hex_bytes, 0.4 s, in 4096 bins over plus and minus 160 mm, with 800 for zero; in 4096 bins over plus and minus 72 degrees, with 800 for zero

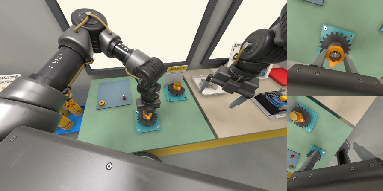R 297 330 238, 0 100 0, 79 0 -61, 110. L 21 504 258, 0 100 0, 98 0 18, 53. Camera 1436, 0 80 60, 100 0 0

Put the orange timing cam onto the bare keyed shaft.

8007FF8008008008000008037FF8BB8008008009C8
